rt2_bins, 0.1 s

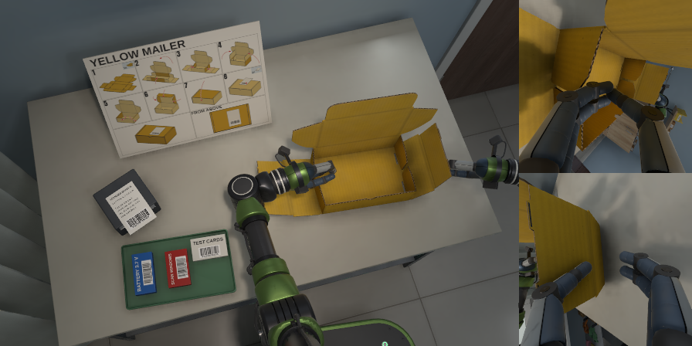R 554 -234 873, 40 66 -64, 1 -70 -72, 39, tips 0 -29 145, 12 28 147, -12 28 146. L 575 66 881, 19 -79 -59, 13 -57 81, 0, tips 0 10 144, 12 2 143, -12 1 144. Base. Camera 158 316 2144, 33 -6 -94, -14 -99 1

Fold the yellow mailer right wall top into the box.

0 128 137 130 128 128 128 175 128 128 128 128 128 128 128 128 128 128 128 128 128 128 128 255 128 128 128 128 128 128 128 128 128 128 128 128
